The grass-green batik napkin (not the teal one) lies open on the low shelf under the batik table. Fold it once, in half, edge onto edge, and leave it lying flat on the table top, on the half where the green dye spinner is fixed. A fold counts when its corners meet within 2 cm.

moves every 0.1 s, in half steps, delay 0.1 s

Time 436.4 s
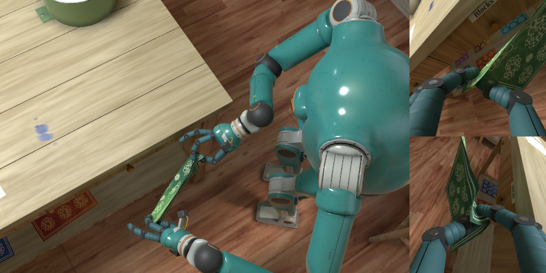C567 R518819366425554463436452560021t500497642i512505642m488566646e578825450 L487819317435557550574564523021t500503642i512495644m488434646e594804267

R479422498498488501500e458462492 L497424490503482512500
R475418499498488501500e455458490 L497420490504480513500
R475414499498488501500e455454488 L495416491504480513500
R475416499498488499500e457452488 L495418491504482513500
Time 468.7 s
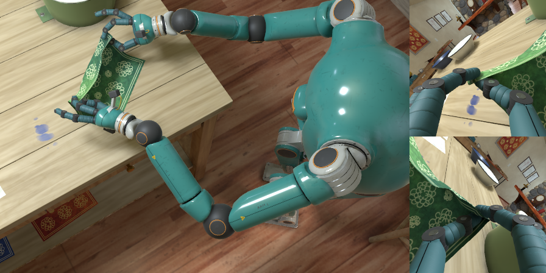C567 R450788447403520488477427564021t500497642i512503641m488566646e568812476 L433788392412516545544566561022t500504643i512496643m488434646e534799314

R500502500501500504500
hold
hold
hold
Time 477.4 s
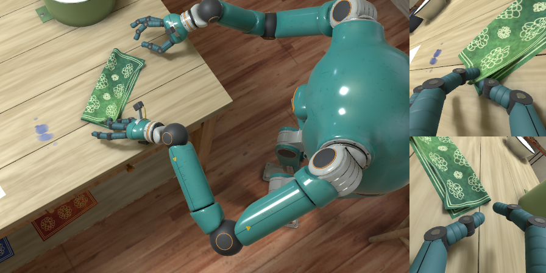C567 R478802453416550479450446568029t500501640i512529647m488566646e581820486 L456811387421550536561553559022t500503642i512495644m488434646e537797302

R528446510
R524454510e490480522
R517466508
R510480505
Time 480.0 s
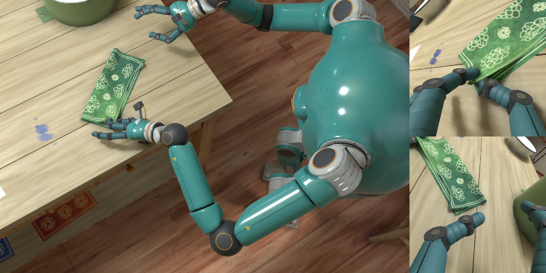C567 R483793452421557477446453569059t500501640i512567647m488586640e576813490 L456811387421551536561553559022t500503642i512495644m488434646e537796302

R479538464490500467500
R482540466492500471500
R485538469493500477500
R487536477495500485500
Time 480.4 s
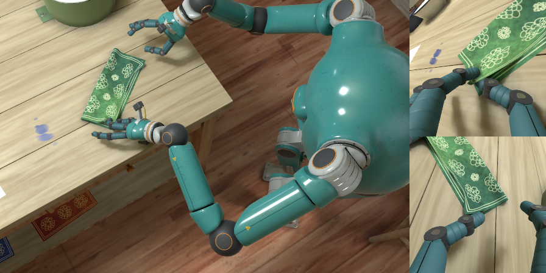C567 R480802445435571473437470572059t500501640i512567647m488586640e569809483 L456811387421551536561553559022t500503642i512495644m488434646e537796302

R491530484497500490500
R495528489
R496522493
R498516494
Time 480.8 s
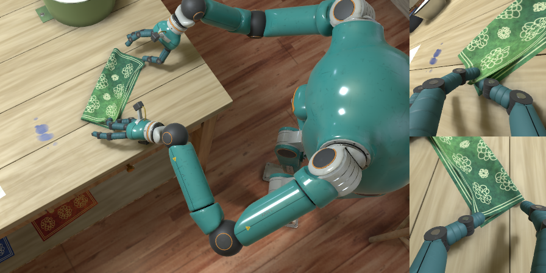C567 R478808441440575472435475572059t500501640i512567647m488586640e567810480 L456811387421551536561553559022t500503642i512495644m488434646e537796302

R499510496
hold
hold
hold
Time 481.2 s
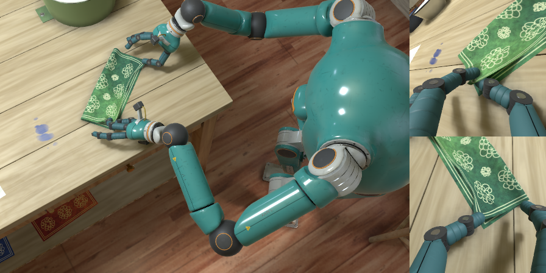C567 R478810441440575472435475572059t500501640i512567647m488586640e568811479 L456811387421551536561553559022t500503642i512495644m488434646e537796302

R500506500
R502514501
R502518501
hold
R500504500
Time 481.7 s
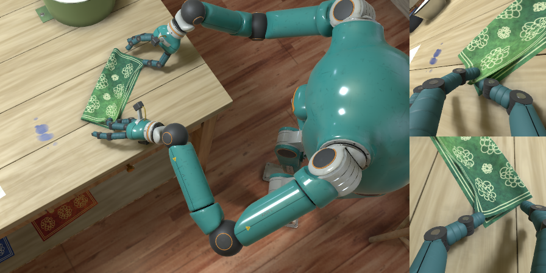C567 R478812441440575472435475572059t500501640i512567647m488586640e569812479 L456811387421551536561553559022t500503642i512495644m488434646e537796302

R500502500
R500504500
hold
R500502500
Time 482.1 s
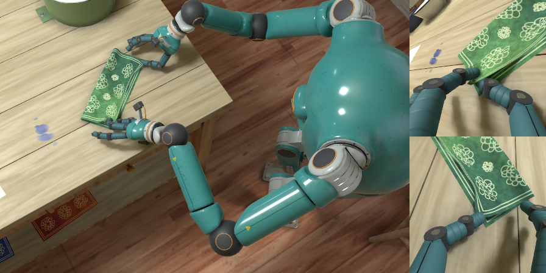C567 R478813441440575472435475572059t500501640i512567647m488586640e570813479 L456811387421551536561553559022t500503642i512495644m488434646e537796302

R500502500
hold
hold
hold
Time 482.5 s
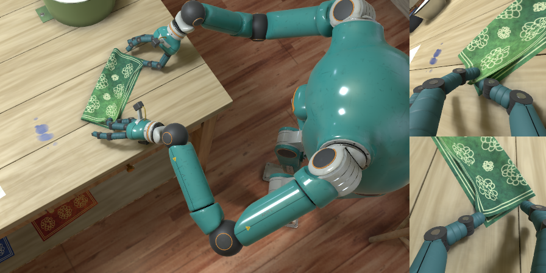C567 R478813441440575472435475572059t500501640i512567647m488586640e570813479 L456811387421551536561553559022t500503642i512495644m488434646e537796302

R499502498
R498506499
R498508499502502499500
R500508500
Rt500499501
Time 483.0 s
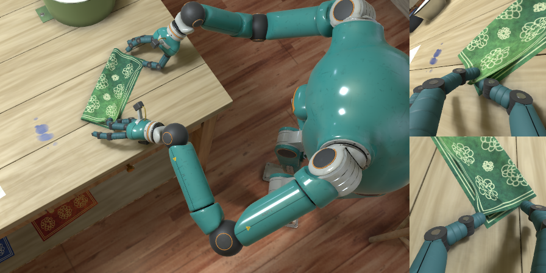C567 R478814441439575473436474572058t500502639i512567647m488586640e570813479 L456811387421550536561553559022t500503642i512495644m488434646e537796302

Rt500498503
Rt500497504
R499506502t500496504
Rt500494504
R498506501t500493504
Rt500492503
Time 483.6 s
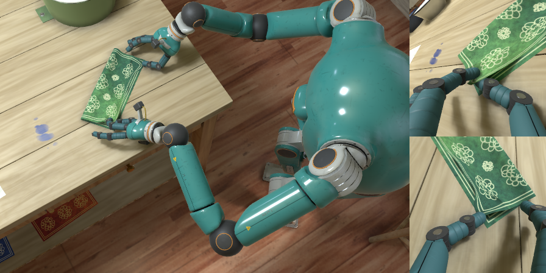C567 R478814441439575473436474572058t500502640i512567647m488586640e570813479 L456811387421551536561553559022t500503642i512495644m488434646e537796302

Rt500491503
Rt500491502
R500506500t500492502
R502506501t500493503
R504506505t500496503
R506506507t500499504
R505506509t500502503 L500500500
